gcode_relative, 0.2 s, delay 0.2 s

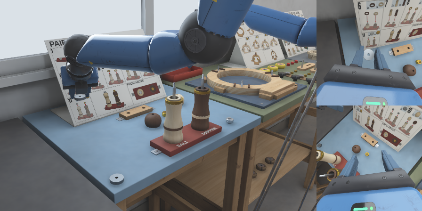R 529 -60 184, 46 54 -71, 76 -65 0, 70. L 649 289 120, 65 -27 -71, -39 -92 -1, 32. Base. Camera -141 687 422, 68 -63 -38, -67 -74 0

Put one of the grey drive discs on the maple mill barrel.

T2 G91 G1 X-32.5 Y-19.4 Z13.3 A0.3 B-0.2 C-7.9 S0.0
